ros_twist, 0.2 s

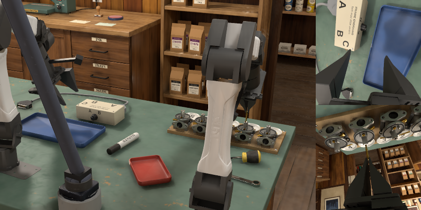R 509 -234 115, 64 11 -76, -12 99 4, 4. L 355 307 108, 29 -22 -93, -96 -9 -27, 75. Camera -705 -583 627, 82 44 -38, 47 -88 1

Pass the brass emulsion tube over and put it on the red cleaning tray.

right_twist: {linear: {x: -0.019, y: 0.016, z: 0.138}, angular: {x: 0.17, y: 0.18, z: -0.05}}
right_gripper: {position: 0.000}
left_twist: {linear: {x: 0.014, y: -0.106, z: 0.046}, angular: {x: 0.39, y: -0.39, z: -0.93}}
left_gripper: {position: 0.075}
